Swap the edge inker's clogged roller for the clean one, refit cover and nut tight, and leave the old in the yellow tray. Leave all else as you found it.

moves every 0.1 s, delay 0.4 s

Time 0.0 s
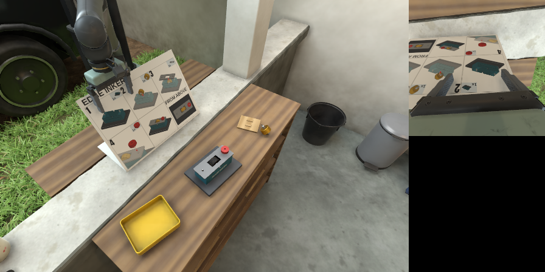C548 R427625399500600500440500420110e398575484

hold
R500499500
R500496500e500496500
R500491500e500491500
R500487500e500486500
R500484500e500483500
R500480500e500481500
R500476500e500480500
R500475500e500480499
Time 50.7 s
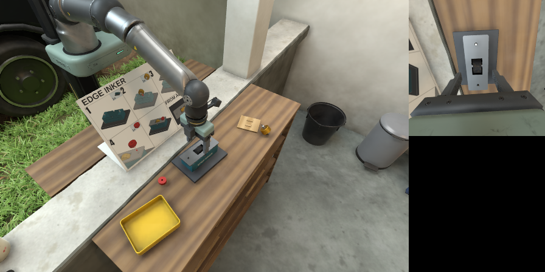C548 R495660380500600500573500432070e429569433

R500508500
R500516499
R500518499
R500514500
R500507501
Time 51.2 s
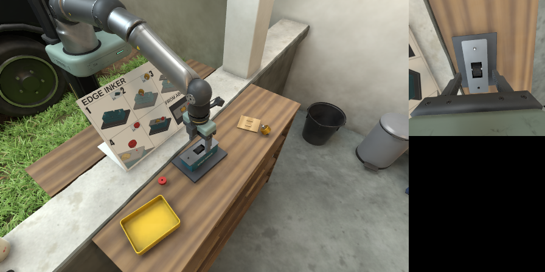C548 R496660381500600500571500429070e430570434

hold
R500500500
hold
R500500500500500500460
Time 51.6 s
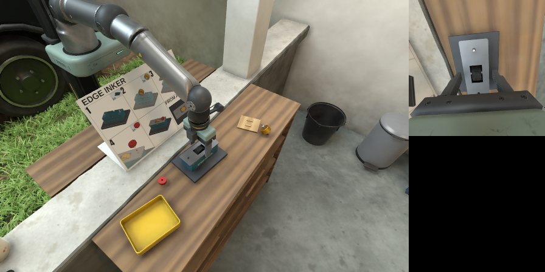C548 R496667381500600500571500429070e430575434

R500500500500500500460
R500500500500500500460
R500500500500500500490
R500500500500500500490
R500498500500500500490
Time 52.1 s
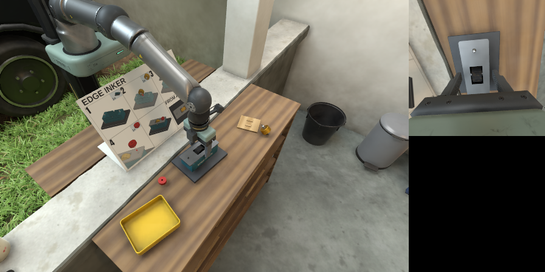C548 R496668381500600500571500429068e430575434

R500496500
R500493500
R500491500
R500489500
R500487501
R502486505500499500500
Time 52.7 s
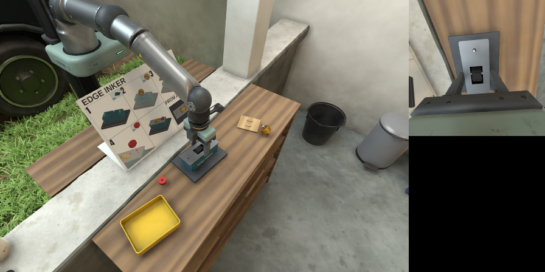C548 R496667381500600500571500429057e430575434

R506487513
R513492526500498500500
R518498538500496500500
R521501544500496500500
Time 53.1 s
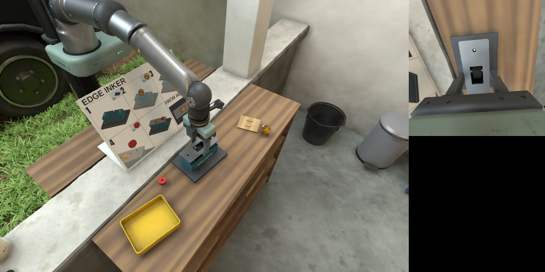C548 R496663381500600500571500429057e430571434

R522502546500496500500
R522502546500496500500
R522502546501496501500
R522505545501496500500
